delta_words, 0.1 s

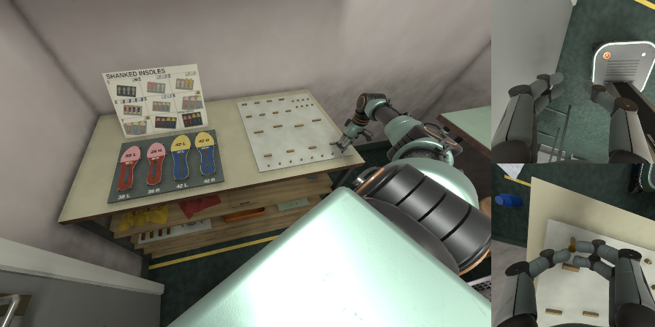R 454 631 587, 0 100 0, -84 0 -54, 3, tips 0 -12 130, 12 10 131, -12 7 130. L -327 738 -121, -9 99 -10, 86 12 49, 30, tips 0 24 145, 12 -23 147, -12 -23 147. Base. Head -36 52. Camera 1512, 0 79 61, 100 0 0

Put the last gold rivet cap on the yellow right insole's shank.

R up 2 tipaway 0 close 3t500502499i500497498m500501500 L open 1t500500500i500500500m500500500
